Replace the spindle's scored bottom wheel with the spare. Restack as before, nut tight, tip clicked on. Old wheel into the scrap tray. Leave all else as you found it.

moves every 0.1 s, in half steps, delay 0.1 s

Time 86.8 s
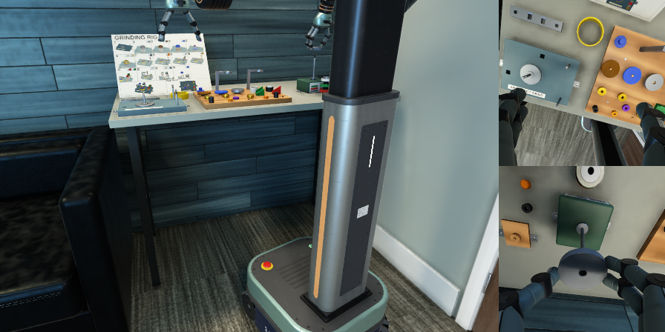C523 R578519640485596525415500448049t500467645i512534646m488532647e635476563 L435506576500600500585500552126t500575645i512426647m488426647e474474511

hold
hold
hold
R498502499
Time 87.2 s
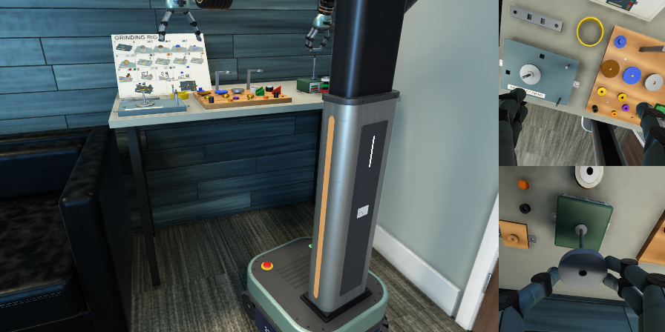C523 R578520640485596525415500448049t500467645i512534646m488532647e635476562 L435506576500600500585500552126t500575645i512426647m488426647e474474511

R498506501
R498508499
R501508498
R501506498
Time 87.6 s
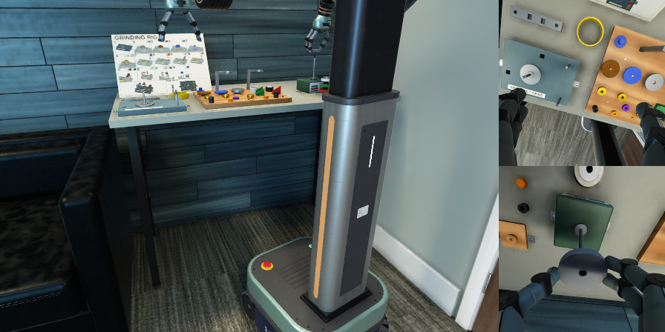C523 R578522640485596525415500448049t500467645i512534646m488532647e634477562 L435506576500600500585500552126t500575645i512426647m488426647e474474511

R501506498
R501506498
R501508496
hold
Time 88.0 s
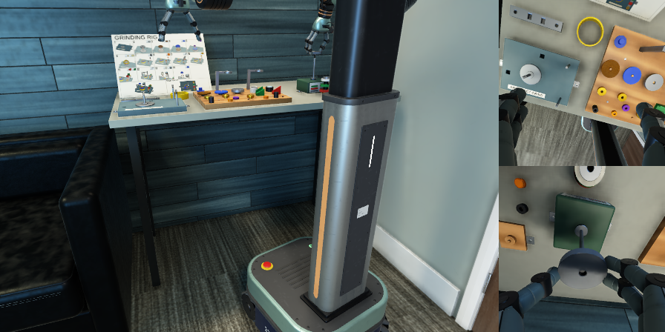C523 R578524640485596525415500448049t500467645i512534646m488532647e633477561 L435506576500600500585500552126t500575645i512426647m488426647e474474511

R499500498
hold
hold
R501516496
